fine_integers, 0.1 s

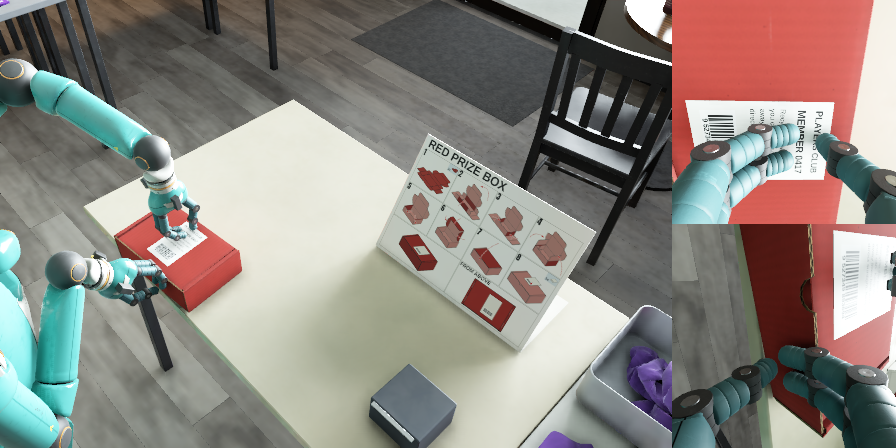R 384 -63 859, 65 0 -76, 76 -2 65, 2, tips 0 -14 145, 12 4 143, -12 6 145. L 498 4 892, 6 -4 -100, 100 4 6, 15, tips 0 34 149, 12 3 141, -12 0 141. Base. Camera 67 -922 1913, 50 49 -72, 71 -70 2
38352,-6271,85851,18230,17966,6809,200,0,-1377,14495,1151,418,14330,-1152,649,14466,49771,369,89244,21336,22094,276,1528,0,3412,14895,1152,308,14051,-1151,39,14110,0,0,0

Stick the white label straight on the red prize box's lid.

39013,-6025,85418,18227,18087,6687,1395,0,-1315,14568,1151,1818,14830,-1152,1749,14766,46398,-306,88442,21787,22094,-378,0,0,-1288,12895,1151,973,13679,-1152,639,13810,-13,-1,-2
